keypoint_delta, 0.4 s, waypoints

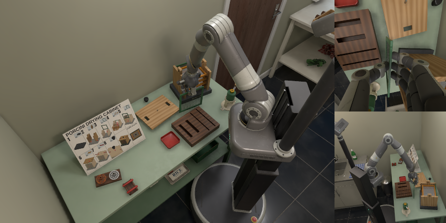R 127 1164 1125, -4 99 9, -44 -10 89, 0, tips 0 -13 175, 30 9 177, 0 9 178, -30 9 177. Base. Camera 1357, -1 77 64, 100 1 0

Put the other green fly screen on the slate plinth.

R526360515485498525486494524t500532480i500482491m500481491r500482492 B500500500
